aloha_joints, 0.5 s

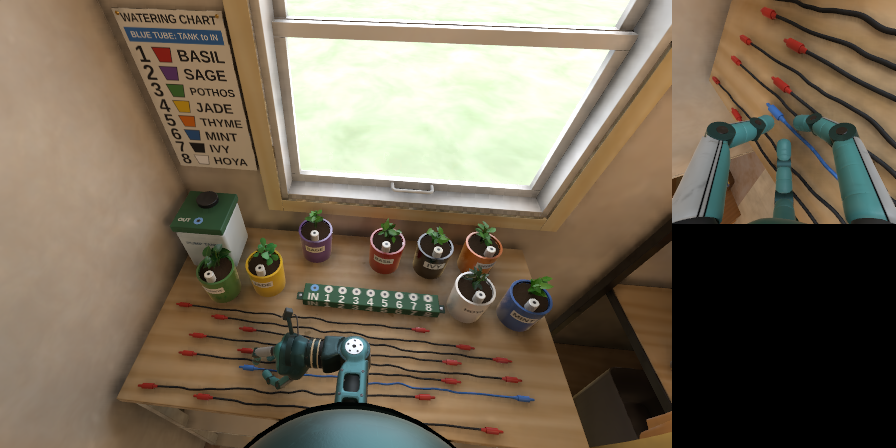R joints 1 -1 76 84 -89 76, 357 208 38, 0 69 -72, 0 -72 -69, 27, tips 0 -22 152, 19 11 153, -19 11 153. Torso joints 720. Base. Head 6 48. Camera 108 9 853, 66 7 -75, 11 -99 0
[0.011, -0.010, 1.335, 1.466, -1.555, 1.322, 0.18, 0.000, -0.022, 0.152, 0.019, 0.011, 0.153, -0.019, 0.011, 0.153, 0.720, 0.000, 0.000, 0.000, 0.113, 0.845]

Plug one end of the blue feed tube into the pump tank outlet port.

[-0.112, -0.009, 1.270, 1.502, -1.433, 1.279, 0.18, 0.000, -0.023, 0.153, 0.019, 0.011, 0.153, -0.019, 0.011, 0.153, 0.720, 0.000, 0.000, 0.000, 0.113, 0.845]
